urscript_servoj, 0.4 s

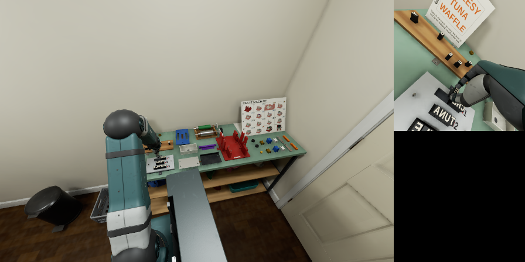R joints 94 39 109 2 0, 32 -551 59, 1 12 -99, -7 -99 -12, 4, tips 15 33 124, 16 60 126, 6 44 70. Torso joints 637. Base. Head -105 41. Camera -82 92 797, -20 -73 -66, -97 26 0
servoj([1.6492, 0.6861, 1.8970, 0.0314, -0.0035])
rq_move(244)
set_thumb([0.015, 0.033, 0.124])
set_index([0.016, 0.060, 0.126])
set_middle([0.006, 0.044, 0.070])
set_torso([0.637])
set_base([0.000, 0.000, 0.0000])
set_head([-1.8345, 0.7206])

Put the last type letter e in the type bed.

servoj([1.6489, 0.7080, 1.8868, 0.0750, -0.0047])
rq_move(255)
set_thumb([0.017, 0.037, 0.123])
set_index([0.015, 0.056, 0.125])
set_middle([0.006, 0.043, 0.070])
